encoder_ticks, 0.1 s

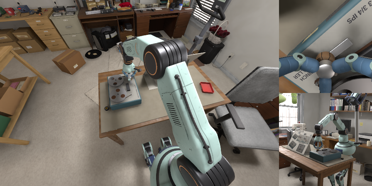R joints -13 40 68 -2 62 -95, 583 138 107, 1 1 -100, -33 94 1, 20, tips 0 -18 131, 15 10 132, -15 8 132. Torso joints 208. Base. Camera 45 193 664, 55 -14 -82, -24 -97 0
1901,2498,2824,2024,2752,963,20,0,-18,131,15,10,132,-15,8,132,208,0,0,2048

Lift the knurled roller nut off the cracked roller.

1902,2497,2825,2025,2753,635,5,0,-12,127,5,3,125,-5,3,125,208,0,0,2048
